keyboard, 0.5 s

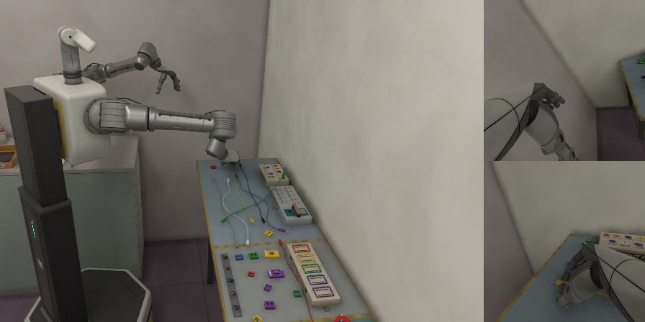R -24 882 1846, -19 79 58, 95 0 31, 0, tips 18 40 122, 20 60 123, 7 47 73, -11 44 65. L -353 567 2030, 0 100 0, -71 0 -71, 104, tips 9 10 133, 25 -112 135, 7 -113 135, -11 -113 131. Base. Camera 901, 2 42 91, 100 -5 0

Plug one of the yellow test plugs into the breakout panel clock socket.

R> r17 thumb 0 -1 1 middle 0 1 -3 ring 0 1 -3
